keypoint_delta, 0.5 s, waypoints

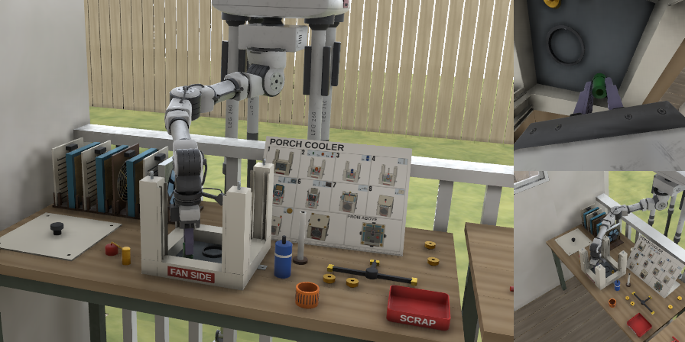R -153 612 1352, 1 100 0, 19 0 -98, 23. Base. Camera 658, 1 29 96, 100 -3 0

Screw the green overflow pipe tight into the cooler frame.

R499500501510500496489500504 B500500500
